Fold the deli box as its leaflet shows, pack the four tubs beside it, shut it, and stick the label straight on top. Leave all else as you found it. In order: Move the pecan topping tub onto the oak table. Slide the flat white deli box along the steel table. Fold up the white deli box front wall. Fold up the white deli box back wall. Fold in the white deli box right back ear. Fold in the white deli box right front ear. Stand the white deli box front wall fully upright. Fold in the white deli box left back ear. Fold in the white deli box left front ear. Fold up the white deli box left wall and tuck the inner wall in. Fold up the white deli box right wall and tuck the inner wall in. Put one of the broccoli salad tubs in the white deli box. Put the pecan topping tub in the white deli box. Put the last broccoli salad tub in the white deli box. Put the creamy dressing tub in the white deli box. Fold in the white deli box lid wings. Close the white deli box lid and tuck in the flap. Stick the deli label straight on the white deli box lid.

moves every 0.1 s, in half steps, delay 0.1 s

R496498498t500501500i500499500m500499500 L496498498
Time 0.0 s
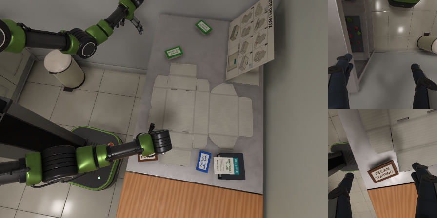C570 R478745292500600500596500474126t500425646i512574647m488574647e414667265 L447744465500600500404500526126t500575645i512426647m488426647e407686394

R498502498500510500500t500509500i500491500m500491500
R501510494500524502500t500512500i500488500m500488500
R501514492502538502500t500511500i500489500m500489500
R499516488502544502500t500510499i500490499m500490499
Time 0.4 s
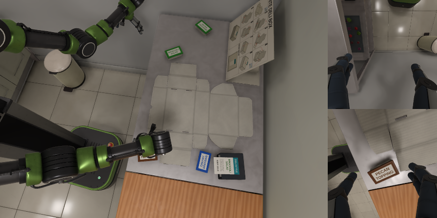C570 R478746292499600500594501466112t500435646i512564647m488564647e414667264 L447744465500600500404500526126t500575645i512426647m488426647e407686394

R498514486502548500500t500511500i500489500m500489500
R496512483500548498500t500511500i500490500m500490500
R492508485500548496500t500509501
R488506485503546492500t500502500i500497500m500497500
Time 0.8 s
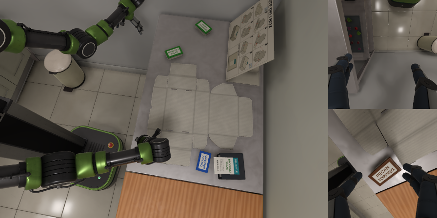C570 R479749290499600500582501442088t500447646i512552647m488552647e412670261 L447744465500600500404500526126t500575645i512426647m488426647e407686394

R488504485503546490500t500507500i500494500m500494500
R486504484503546488500t500517499i500487500m500487500
R488502485505546489500t500505500i500496500m500496500
R487502487505546489500t500495500i500504500m500504500
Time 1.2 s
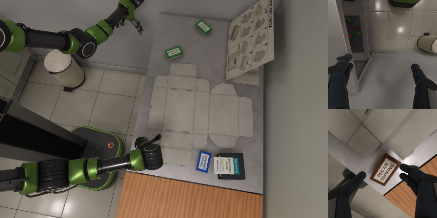C570 R477750287505600501563498423069t500458646i512544647m488544647e403681257 L446744465500600500404500526126t500575645i512426647m488426647e407686394

R487502487506546487500t500489500
R487502487506546487500
R487502487508546487500
R487502489508546487500
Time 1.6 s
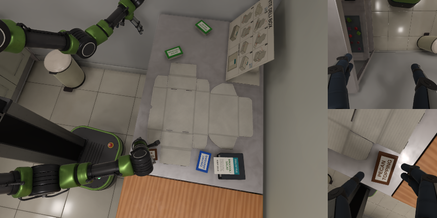C570 R476751285513599502537497407083t500449646i512550647m488550647e389691253 L447744465500600500404500526126t500575645i512426647m488426647e407686394

R489502489508546487500
R489502489508544487500
R491502491507536489500
hold
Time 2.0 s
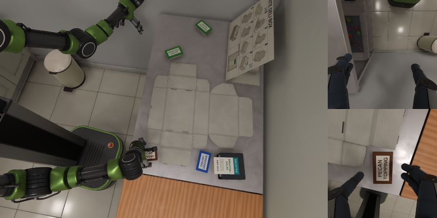C570 R475751284520598502515499401084t500449646i512550647m488550647e382696251 L447744465500600500404500526126t500575645i512426647m488426647e407686394

hold
hold
hold
R498498498
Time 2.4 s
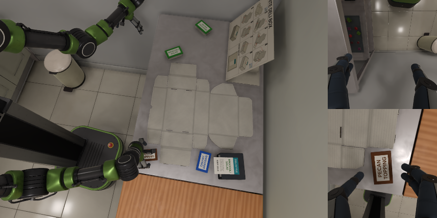C570 R474751283522598502509500400084t500449646i512550647m488550647e378697251 L447744465500600500404500526126t500575645i512426647m488426647e407686394

hold
hold
R496498498
R496498498
R496498498
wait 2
R500524500
R500548500t500503500i500497500m500497500
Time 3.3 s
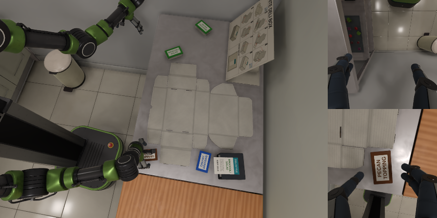C570 R474751283522598502509500400084t500449646i512550647m488550647e378697250 L447744465500600500404500526126t500575645i512426647m488426647e407686394

R502562502t500504500i500496500m500496500
R500560502500502498500
R500548502t500501500i500499500m500499500
R498536500t500506500i500496500m500496500
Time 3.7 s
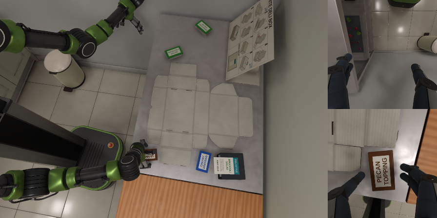C570 R475761284522597502508500400077t500452646i512547647m488547647e379697251 L447744465500600500404500526126t500575645i512426647m488426647e407686394

R496522498t500502500i500499500m500499500
Rt500507500i500495500m500495500
R496502498t500499500i500500499m500500499
Rt500503500i500496500m500496500
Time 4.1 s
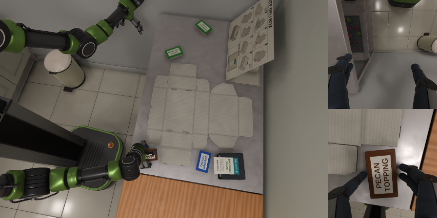C570 R475765284523597502508500400072t500456646i512545647m488545647e379697251 L447744465500600500404500526126t500575645i512426647m488426647e407686394

R498498500t500510500i500489500m500489500
Rt500512500i500488500m500488500
Rt500507500i500493500m500493500
Rt500504499i500496500m500496500
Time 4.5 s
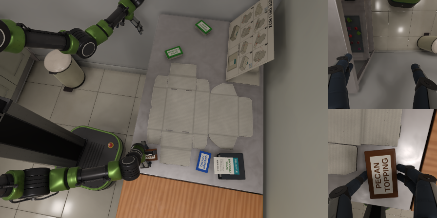C570 R475765284523597502508500400055t500464646i512536647m488536647e379697251 L447744465500600500404500526126t500575645i512426647m488426647e407686394

Rt500507498i500495499m500495499
Rt500512497i500491498m500491498
hold
Rt500512497i500490498m500489498
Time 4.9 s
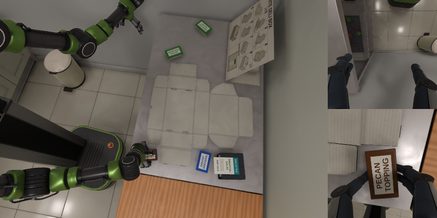C570 R475765284523597502508500400048t500468645i512533646m488533646e379697251 L447744465500600500404500526126t500575645i512426647m488426647e407686394

Rt500512498
hold
Rt500511498i500490499
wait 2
R498476496
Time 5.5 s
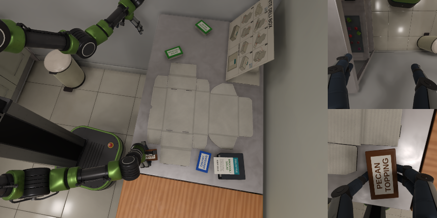C570 R475765284523597502508500400048t500468645i512533647m488533646e379697251 L447744465500600500404500526126t500575645i512426647m488426647e407686394

R497456490
R496452463500506500500
R495462433500514500500
R495478401500520500500
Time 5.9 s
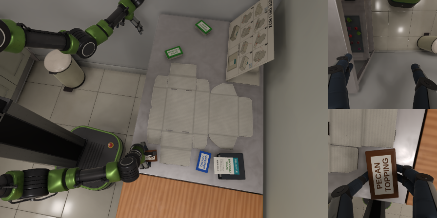C570 R475759279523597501505500400048t500468645i512533647m488533646e377698249 L447744465500600500404500526126t500575645i512426647m488426647e407686394

R495488381500524500500 L498496498
R494496371500528500500
R497498367500528500500
R496500369500528500500
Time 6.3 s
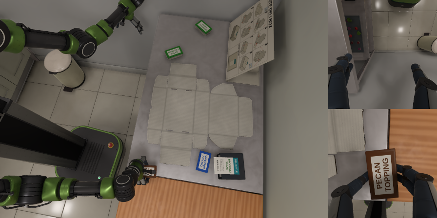C570 R474757259523597498490501400048t500468645i512533647m488533646e373699244 L447743465500600500404500526126t500575645i512426647m488426647e407686394

R496506377498526500500
R494520407498520500500
R495534439
R497538470500506500500
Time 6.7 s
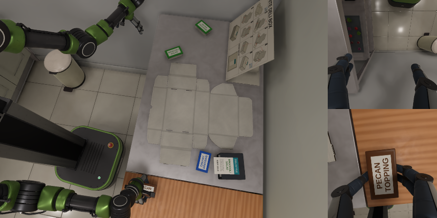C570 R474759243522597496479500402048t500468645i512533647m488533646e372700240 L447743465500600500404500526126t500575645i512426647m488426647e407686395

R497532488t500508499i500492499m500493499
R498520496t500503500i500497500m500497500
Rt500499500i500501500m500501500
Rt500498500i500502500m500502500
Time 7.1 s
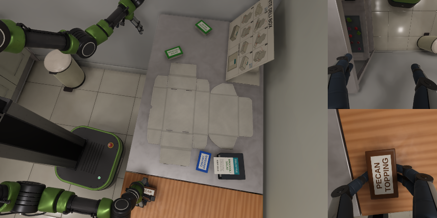C570 R474765240522597495477500403049t500467645i512533647m488533646e373699239 L447744465500600500404500526126t500575645i512426647m488426647e407686395

Rt500497500i500503500m500503500
Rt500496500i500504500m500504500
Rt500489500i500509500m500510500
Rt500491500m500508500
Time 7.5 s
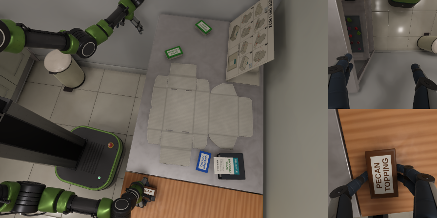C570 R474765240522597495477500403056t500463645i512537647m488537647e373699239 L447743465500600500404500526126t500575645i512426647m488426647e407686395

hold
hold
hold
hold
R496466500t500492500i500508500m500508500
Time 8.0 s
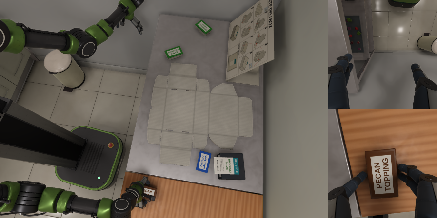C570 R474765240522597495477500403071t500455645i512544647m488544647e373699239 L447744465500600500404500526126t500575645i512426647m488426647e407686395

R498434500500498500500t500496500i500504500m500504500
R501412508500490500500t500489500i500511500m500511500
R502410516500482500500t500483500i500517500m500517500
R505412527500470500500t500477500i500524499m500521500
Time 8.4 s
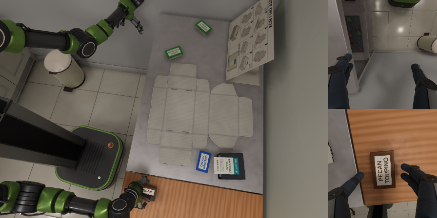C570 R474753242522597496482500402093t500445646i512554647m488554647e373699240 L447743465500600500404500526126t500575645i512426647m488426647e407686395

R506420533500466500500t500480500i500516500m500520500
R505442525500472500500i500511499
R502468514
hold
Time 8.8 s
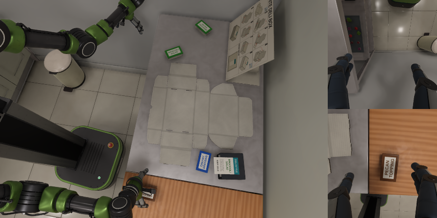C570 R476743246523597499497500400126t500425646i512572647m488574647e376698240 L447744465500600500404500526126t500575645i512426647m488426647e407686395

Ri500501500
hold
hold
R507500489494492497500 L524502464503504490500
R514502479487484494500 L552506429508506483500
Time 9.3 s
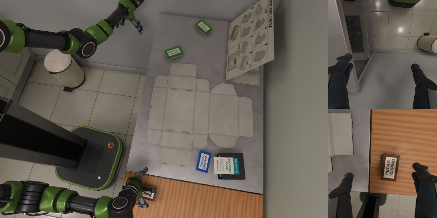C570 R476742246523597500498500400126t500424646i512574646m488575647e377698240 L447743465500600500404500526126t500575645i512426647m488426647e407686394

R521502472483478494500 L571508401509508477500
R523502470481474494500 L578506392509508475500
R523502470481474494500 L579504390507508475500
R523500472481472492500 L579504390505506474500
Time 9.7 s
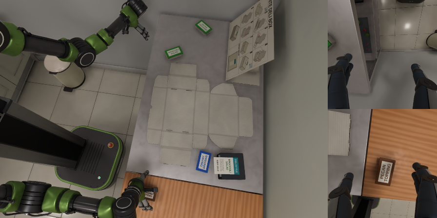C570 R479743243526596494509492401126t500424646i512574647m488575647e380696239 L457745452511599504405509530126t500575645i512426647m488426647e405692385

R523500474481472492500 L577504390503506476500
R525500475481472492500 L577504390501504476500
R525500475483474494500 L577502390498504478500
R525500473483474494500 L577500388498502480500
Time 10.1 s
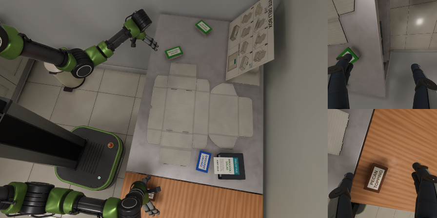C570 R484743238532594487526479406126t500424646i512574647m488575647e385694239 L473746432526596506409522534126t500575645i512426647m488426647e403697373

R525500473483474494500 L575498388496502481500
R525500473481472494500 L573500387496500483500
R525500475481472494500 L573498387494500483500
R525498477483472494500 L573496387494498485500
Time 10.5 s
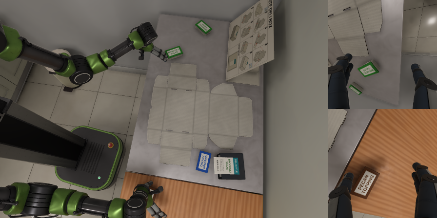C570 R488744234537592484537470412126t500424646i512574647m488575647e388692238 L484746415535594505411531534126t500575645i512426647m488426647e403697368

R525498477482472496500 L573496385491498487500
R525498477482472496500 L573496385491498487500
R527498477482472496500 L571496385491498489500
R525500477482472496500 L571496385489496489500
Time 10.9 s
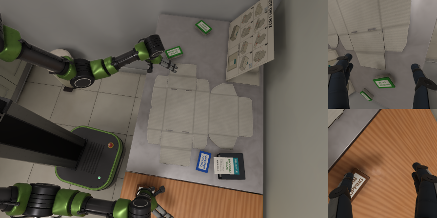C570 R493743230542589481550460423126t500424646i512574647m488575647e392690238 L497746396542591502414539532126t500575645i512426647m488426647e407697363

R527498477482472496500 L571494385489496489500
R525498479482472496500 L571494385489496491500
R525498479482470496500 L569494385489496491500
R526498481484470496500 L571492385489496491500
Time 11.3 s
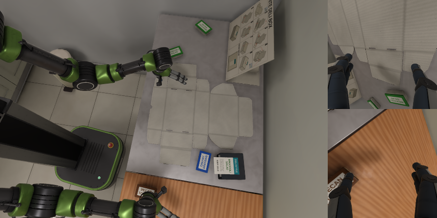C570 R499743226548585479561450439126t500424646i512574647m488575647e397686237 L511745375548588498416546527126t500575645i512426647m488426647e415694357

R524498481484472498500 L569494385489494491500
R526496481484472498500 L571494385489494489500
R524498481482472498500 L571492385489494489500
R524498483482470498500 L571492385487494489500
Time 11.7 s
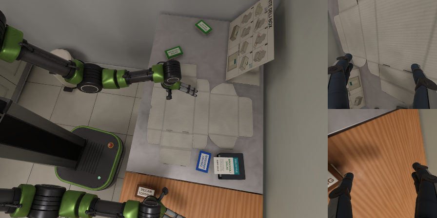C570 R504743222552583480570445455126t500424646i512574647m488575647e401683237 L524745356552585494417552521126t500575645i512426647m488426647e423689352

R524498483484470498500 L569492385487494489500
R522498484486472498500 L564492392487494487500
R515496488490480499500 L545492422
L523494458
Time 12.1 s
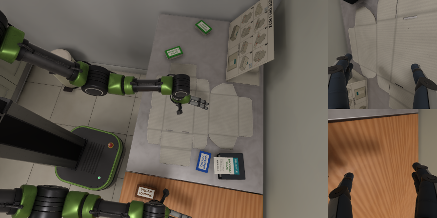C570 R508743220556581481575441470126t500424646i512574647m488575647e403681236 L534744339557581491420558515126t500575645i512426647m488426647e430684347

hold
hold
hold
hold
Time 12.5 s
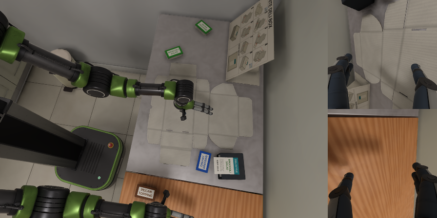C570 R509743219557580482576440475126t500424646i512574647m488575647e404680236 L537743334559580490421560514126t500575645i512426647m488426647e432682345

hold
hold
L496496500
hold
hold
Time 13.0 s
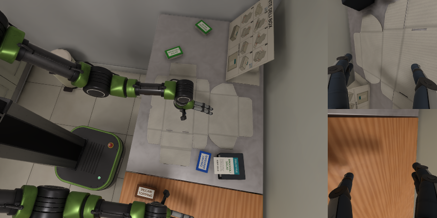C570 R509743219557580482576440475126t500424646i512574647m488575647e404680236 L538743334559580490421560514126t500575645i512426647m488426647e432682345

hold
hold
B501503501
B505512504
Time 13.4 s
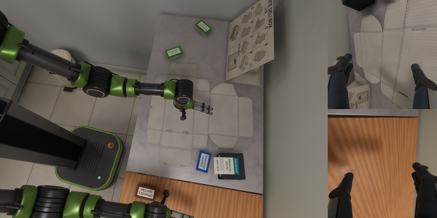C570 R509743219557580482576440475126t500424646i512574647m488575647e405680237 L537743334559580490421560514126t500575645i512426647m488426647e432682346

B510525509
R503500508498500500500 B515537513
B519547516
B521554518
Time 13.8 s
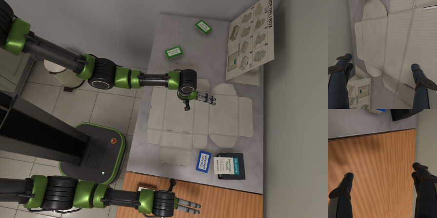C570 R521743238558580484577440478126t500424646i512574647m488575647e417680252 L545743354560580492421560511126t500575645i512426647m488426647e440682362

B522556519
R494496499 B521555519
B520551518
B517544516
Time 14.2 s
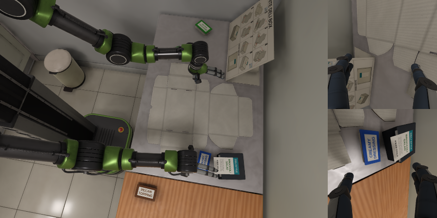C570 R539743268558580486578440483126t500424646i512574647m488575647e431680272 L557744385560580495420560506126t500575645i512426647m488426647e449682383

B513534512
B509522508
B504509503
hold
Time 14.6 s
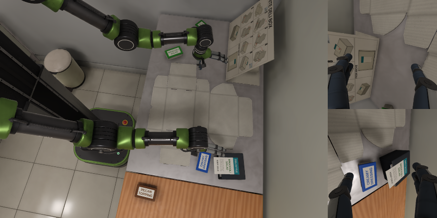C570 R548743286559580488579440485126t500424646i512574647m488575647e441681289 L563744403560580497420560504126t500575645i512426647m488426647e455682400

hold
hold
hold
hold
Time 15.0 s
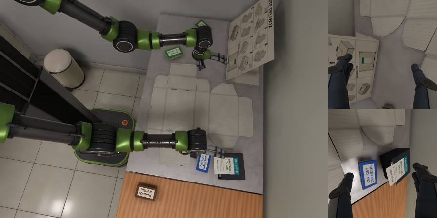C570 R547743283559580489578440485126t500424646i512574647m488575647e441680289 L562743401560580497420560504126t500575645i512426647m488426647e456682400

hold
hold
hold
hold
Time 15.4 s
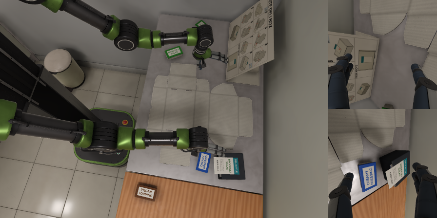C570 R548743285559580488579440485126t500424646i512574647m488575647e442680289 L563744403560580497420560504126t500575645i512426647m488426647e456682401

L494496495
hold
hold
R504528504 L502530504
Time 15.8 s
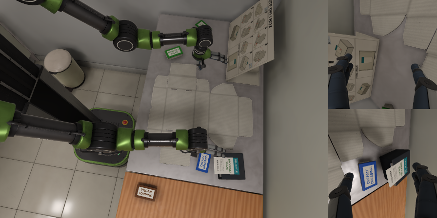C570 R548743285559580489579440485126t500424646i512574647m488575647e442680289 L562743402560580497420560504126t500575645i512426647m488426647e456682401

R508554505 L506554505
R506552505 L504552504
R502530502
hold
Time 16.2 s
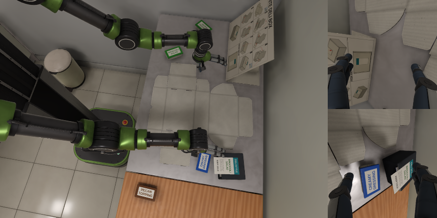C570 R549750285559580488579440485126t500424646i512574647m488575647e444678289 L563751403560580497420560504126t500575645i512426647m488426647e458680401

hold
L494498499
hold
hold
